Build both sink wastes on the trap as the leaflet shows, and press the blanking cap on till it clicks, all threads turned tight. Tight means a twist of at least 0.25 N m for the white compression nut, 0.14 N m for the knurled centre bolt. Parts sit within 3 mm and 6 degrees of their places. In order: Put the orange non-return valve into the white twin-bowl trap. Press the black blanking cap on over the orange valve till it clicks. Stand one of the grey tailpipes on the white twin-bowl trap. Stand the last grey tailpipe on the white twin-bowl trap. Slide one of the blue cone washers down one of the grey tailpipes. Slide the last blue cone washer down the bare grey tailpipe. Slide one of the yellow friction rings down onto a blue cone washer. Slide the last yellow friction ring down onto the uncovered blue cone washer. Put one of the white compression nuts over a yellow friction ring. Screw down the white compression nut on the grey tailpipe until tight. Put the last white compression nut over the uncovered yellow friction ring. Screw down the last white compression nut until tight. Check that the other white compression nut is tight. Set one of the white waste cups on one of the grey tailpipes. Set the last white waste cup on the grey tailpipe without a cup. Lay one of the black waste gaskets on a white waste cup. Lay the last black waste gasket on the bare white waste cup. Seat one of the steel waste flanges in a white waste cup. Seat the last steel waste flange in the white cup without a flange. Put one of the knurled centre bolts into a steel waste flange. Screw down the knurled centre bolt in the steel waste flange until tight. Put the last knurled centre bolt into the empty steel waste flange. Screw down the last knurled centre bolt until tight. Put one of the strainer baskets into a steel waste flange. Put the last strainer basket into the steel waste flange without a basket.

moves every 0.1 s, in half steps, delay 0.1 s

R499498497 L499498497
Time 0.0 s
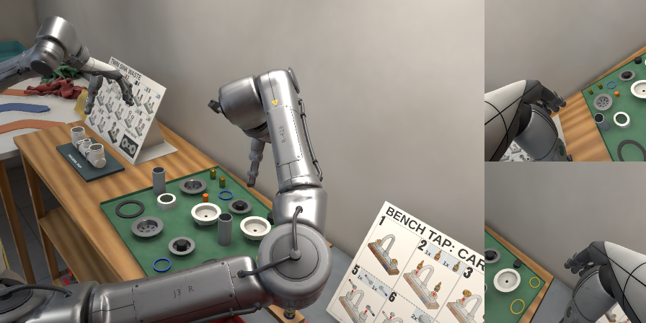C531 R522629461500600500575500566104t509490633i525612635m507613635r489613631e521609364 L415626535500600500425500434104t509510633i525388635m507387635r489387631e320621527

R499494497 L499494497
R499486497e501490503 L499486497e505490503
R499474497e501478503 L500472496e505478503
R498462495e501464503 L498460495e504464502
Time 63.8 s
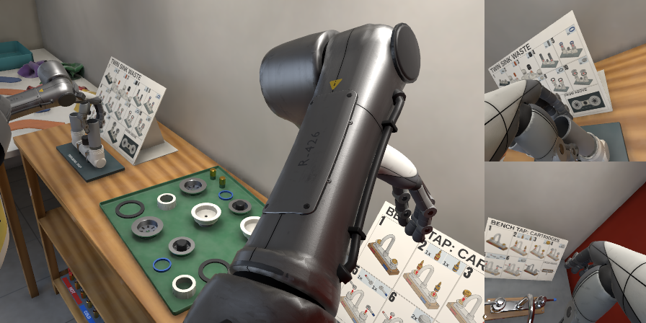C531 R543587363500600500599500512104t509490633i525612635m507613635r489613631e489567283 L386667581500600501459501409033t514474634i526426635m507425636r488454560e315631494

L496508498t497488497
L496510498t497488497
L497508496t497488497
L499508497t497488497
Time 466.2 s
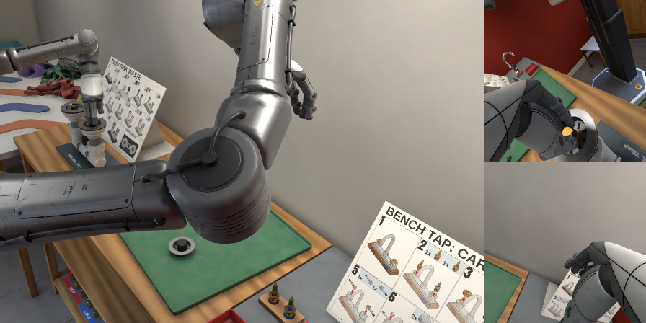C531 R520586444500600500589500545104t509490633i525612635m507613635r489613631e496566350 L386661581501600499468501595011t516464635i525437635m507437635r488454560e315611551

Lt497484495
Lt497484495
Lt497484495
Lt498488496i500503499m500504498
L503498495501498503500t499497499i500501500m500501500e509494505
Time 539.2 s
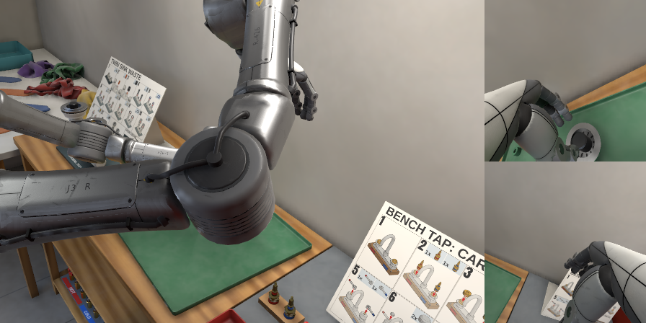C531 R520587443500600500589500545104t509490633i525612635m507613635r489613631e496565350 L510691527500600500436500423038t514476634i526422636m506422635r489457571e403645515

L498538499
L498532499
L498522499
L496514498
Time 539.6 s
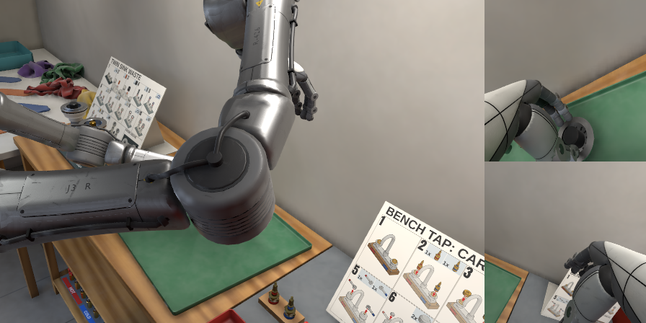C531 R520587443500600500589500545104t509490633i525612635m507613635r489613631e496565350 L510698527500600500436500423038t514476634i526422636m506422635r489457571e403647512

L496508500
hold
hold
Lt500498500i500503500m500502500
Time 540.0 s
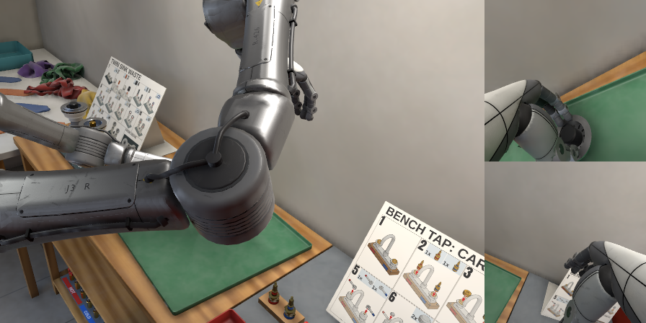C531 R520586443500600500589500545104t509490633i525612635m507613635r489613631e496565350 L510700527500600500436500424038t514476634i526422636m506422635r489457571e403648512

Lt501495500i500506500m500505500
hold
Lt501495500i500506500m500505500
Lt501496500i500506500m500505500
Lt501496500i500507500m500505500
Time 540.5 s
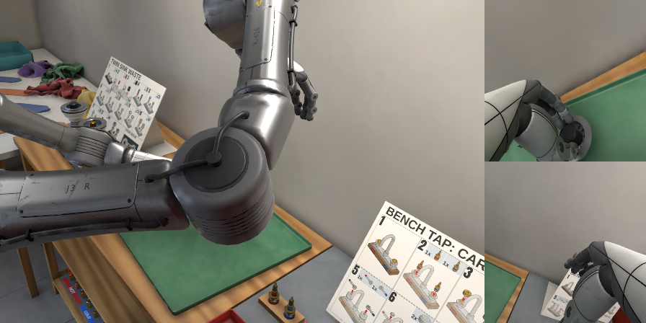C531 R520587443500600500589500545104t509490633i525612635m507613635r489613631e496565350 L510700527500600500436500424029t515473634i526427636m506427635r489457571e403648512

Lt500501500i500507499m500505500
Lt500501500i500502499m500502500
Lt501494499i499504499m500502499r500500499
Lt501488497i499505498m500503498r500500497
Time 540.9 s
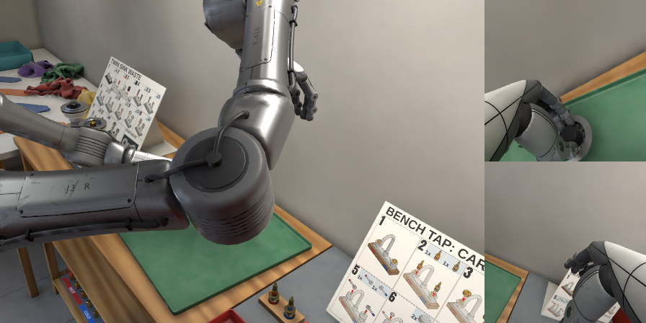C531 R520587443500600500589500545104t509490633i525612635m507613635r489613631e496565350 L510700527500600500436500423024t515473634i526433636m506432636r489457571e403648512

Lt502484496i499507498m500504498
Lt501486497m500505498r500500497
Lt501487497i499508498r500500497
Lt501487497r500500497
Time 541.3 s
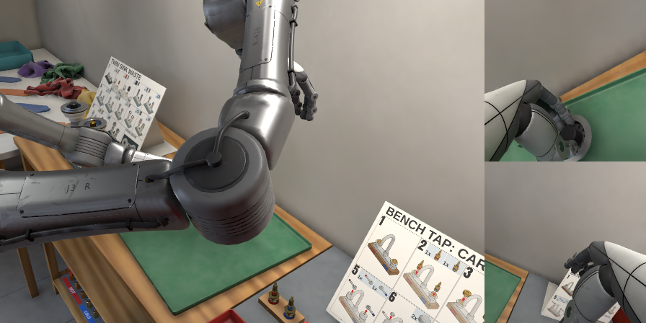C531 R520587443500600500589500545104t509490633i525612635m507613635r489613631e496565350 L510700527500600500436500423022t515470634i526433635m507432635r489457568e403648512

Lt501487497r500500497
L498496499t501487497r500499497
L498486499t501487497r500499497
L495472502t501487497r500499497
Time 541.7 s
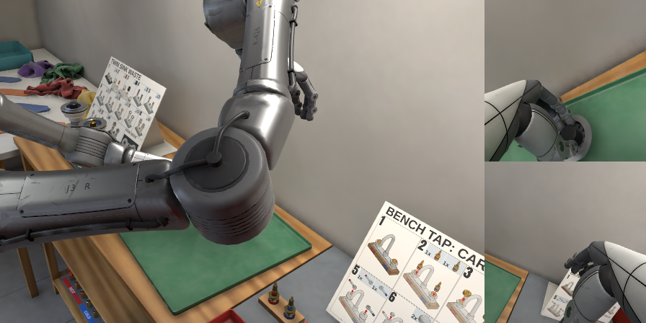C531 R520587443500600500589500545104t509490633i525612635m507613635r489613631e496565350 L510700527500600500436500423022t515470634i527433636m507432635r489456564e403648512

L482458513t501487497
L467450523t501487497r500499498e478488536
L446444536500502500500t501487497
L429442546t501487497r500498499
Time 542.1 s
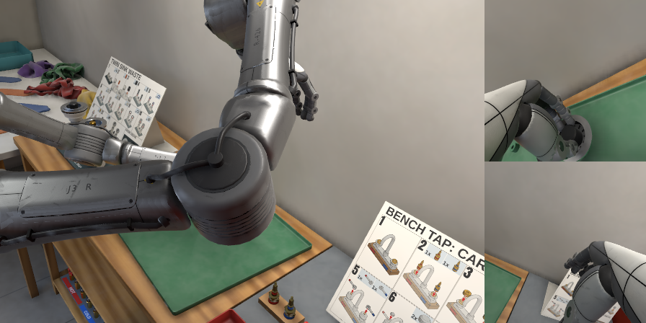C531 R520587443500600500589500545104t509490633i525612635m507613635r489613631e496565350 L507693529500600500436500423022t515470634i527433636m507432635r489455561e400647516

L418444553t501487497
L414444553t501487497
L409446553t501487497
L410446549t501487497e428480552
